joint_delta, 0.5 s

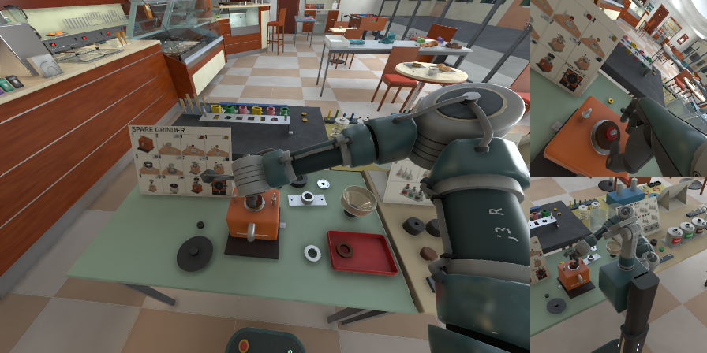R joints 106 15 -112 115 59 -75 107, 479 75 185, 0 0 -100, 100 2 0, 23, tips 17 21 107, 17 73 108, 6 44 74, -10 40 66, -21 39 59. Torso joints 693. Base. Head 6 46. Camera 134 6 635, 69 7 -72, 10 -99 0

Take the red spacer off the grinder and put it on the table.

R489497494493489504503499t500500499i500500499m500500500r500500500l500500500
